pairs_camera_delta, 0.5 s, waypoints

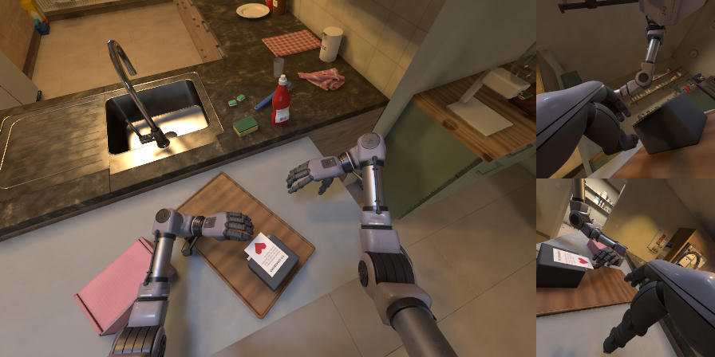R 125 38 704, -39 59 71, -91 -15 -38, 96, tips 15 -12 123, 26 106 124, 5 106 126, -16 106 122, -39 98 105. L -69 185 677, 88 33 35, -47 42 78, 31, tips 15 -23 124, 23 -70 125, 5 -70 125, -13 -71 122, -33 -71 109. Base. Head 0 58. Camera 1597, 0 -53 -85

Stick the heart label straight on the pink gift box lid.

R: position x=+0 y=+0 z=+0 thumb thumb_x=+0 thumb_y=+0 thumb_z=+0 index index_x=+0 index_y=-1 index_z=+0 middle middle_x=+0 middle_y=+0 middle_z=+0 ring ring_x=+0 ring_y=+0 ring_z=+0 little little_x=-1 little_y=+3 little_z=-2 | L: position x=+23 y=+17 z=-11 rotation rx=+0.0 ry=+0.1 rz=+0.0 grip=+1 thumb thumb_x=+0 thumb_y=+0 thumb_z=+0 index index_x=+0 index_y=+0 index_z=+1 middle middle_x=+0 middle_y=+0 middle_z=+0 ring ring_x=+0 ring_y=+0 ring_z=+0 little little_x=+0 little_y=+0 little_z=+0 | base forward=+0 left=+0 turn_left=+0.0
